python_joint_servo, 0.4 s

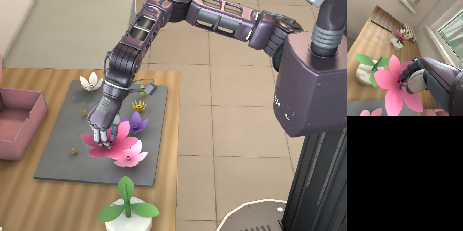R joints 108 27 -106 88 95 -48 19, 570 0 209, 0 0 -100, 73 69 0, 8, tips 12 28 104, 20 50 106, 6 49 105, -9 36 47, -18 35 43. Torso joints 594. Base. Camera 592 783 1003, -17 -71 -68, -97 22 0
arm.servo_j([1.890, 0.479, -1.844, 1.543, 1.651, -0.842, 0.339])
arm.gripper.move(0.008)
arm.move_thumb(0.012, 0.028, 0.104)
arm.move_index(0.020, 0.050, 0.106)
arm.move_middle(0.006, 0.049, 0.105)
arm.move_ring(-0.009, 0.036, 0.047)
arm.move_little(-0.018, 0.035, 0.043)
torso.move(0.594)
base.move(0.000, 0.000, 0.000)

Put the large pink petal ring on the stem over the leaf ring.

arm.servo_j([1.839, 0.276, -1.819, 1.452, 1.663, -0.809, 0.310])
arm.gripper.move(0.000)
arm.move_thumb(0.014, 0.040, 0.101)
arm.move_index(0.019, 0.042, 0.103)
arm.move_middle(0.005, 0.043, 0.102)
arm.move_little(-0.017, 0.034, 0.043)
